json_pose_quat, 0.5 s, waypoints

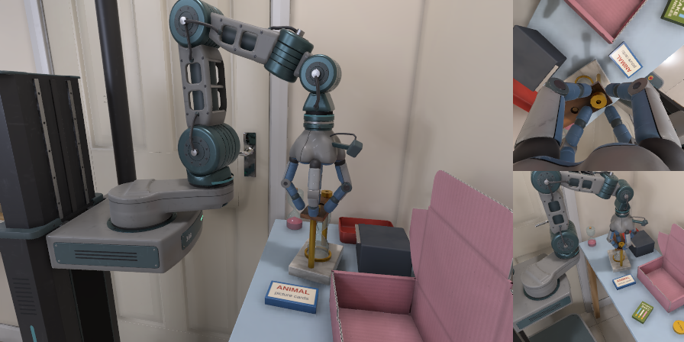R 460 -34 176, 0 0 -100, -99 17 0, 39, tips 0 -29 157, 29 0 157, 0 29 158, -29 0 157. Base. Camera 388 -638 406, -8 96 -26, 100 8 0
{"arm": {"position": [0.460, -0.034, 0.176], "rotation": [0.001, -0.645, 0.764, 0.001], "gripper": 0.039, "thumb": [0.000, -0.029, 0.157], "index": [0.029, 0.000, 0.157], "middle": [0.000, 0.029, 0.158], "ring": [-0.029, 0.000, 0.157]}, "base": [0.000, 0.000, 0.000]}

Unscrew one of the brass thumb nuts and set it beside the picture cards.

{"arm": {"position": [0.460, -0.034, 0.175], "gripper": 0.029, "thumb": [0.000, -0.025, 0.157], "index": [0.024, 0.000, 0.157], "middle": [0.000, 0.024, 0.158], "ring": [-0.025, 0.000, 0.157]}}
